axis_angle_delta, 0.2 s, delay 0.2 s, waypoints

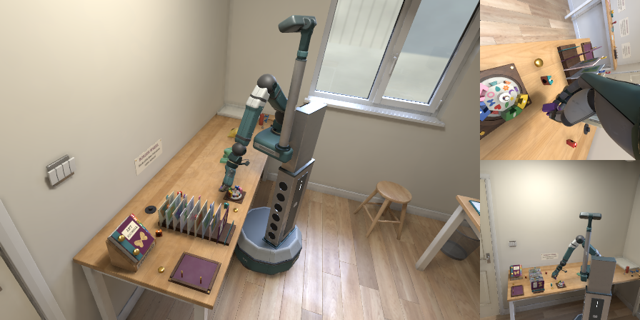R 76 509 89, 44 7 -89, -59 77 -24, 9, tips 15 33 124, 21 56 125, 4 56 125. Base. Camera -641 1326 967, 51 -67 -53, -76 -65 9

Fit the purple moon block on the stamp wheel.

position: -3.8 -4.0 0.3; rotation: 0.33 0.61 -0.72 19.6; gripper: 0.0; thumb: 0.1 1.2 -0.3; index: 0.0 -0.7 -0.3; middle: 0.0 -0.4 -0.2
base: 0.0 0.0 0.1
